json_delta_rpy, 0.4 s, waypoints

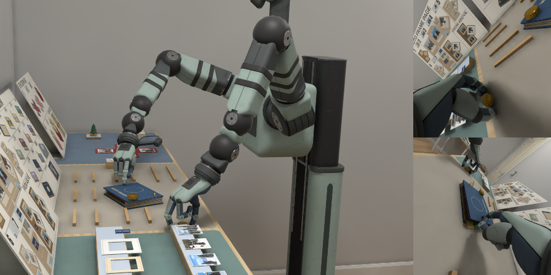R 521 77 16, 7 20 -98, 34 92 21, 0, tips 28 66 79, 24 92 102, 5 34 54, -8 31 49. L 416 431 12, 1 -1 -100, -96 -29 0, 36, tips 12 -15 104, 20 -64 105, 5 -63 105, -9 -34 55. Base. Camera 655 1667 469, -22 -96 -19, -97 22 3

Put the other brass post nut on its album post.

{"right": {"position": {"x": -1.1, "y": -3.7, "z": -9.9}, "rotation": {"roll": -1.7, "pitch": 0.4, "yaw": -0.9}, "thumb": {"thumb_x": -0.6, "thumb_y": 0.7, "thumb_z": 0.2}, "index": {"index_x": -1.0, "index_y": -11.0, "index_z": 3.0}, "middle": {"middle_x": -0.4, "middle_y": -0.1, "middle_z": 0.9}, "ring": {"ring_x": 0.0, "ring_y": 0.0, "ring_z": -0.1}}, "left": {"position": {"x": 0.3, "y": 0.0, "z": -1.2}, "rotation": {"roll": 0.1, "pitch": -0.4, "yaw": -0.5}, "grip": 0.22, "thumb": {"thumb_x": 0.0, "thumb_y": -7.8, "thumb_z": 0.1}, "index": {"index_x": 0.0, "index_y": 9.2, "index_z": 0.1}, "middle": {"middle_x": 0.5, "middle_y": 9.2, "middle_z": 0.1}, "ring": {"ring_x": 0.0, "ring_y": 0.0, "ring_z": 0.1}}, "base": {"forward": -0.1, "left": -0.1, "turn_left": -0.1}}
